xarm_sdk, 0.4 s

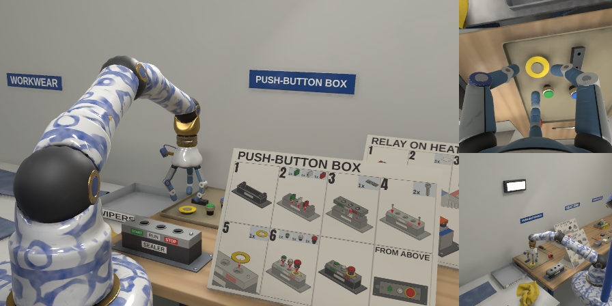R 670 90 62, 0 0 -100, 72 -69 0, 59, tips 0 -39 147, 32 18 146, -32 19 146. Base. Camera -391 -416 468, 92 33 -23, 34 -94 3
arm.set_servo_cartesian([670.3, 89.7, 62.0, 179.8, 0.1, 46.0])
arm.set_gripper_position(354)
arm.move_thumb(0.0, -38.7, 146.9)
arm.move_index(32.3, 18.5, 146.4)
arm.move_middle(-31.9, 18.7, 146.5)
base.move(0.0, 0.0, 0.0)

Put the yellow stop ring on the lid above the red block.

arm.set_servo_cartesian([674.5, 90.9, 43.6, 180.2, -0.2, 46.6])
arm.set_gripper_position(375)
arm.move_thumb(0.0, -38.6, 147.2)
arm.move_index(34.2, 19.8, 146.7)
arm.move_middle(-33.2, 19.5, 146.6)
base.move(-0.2, -0.1, 0.0)
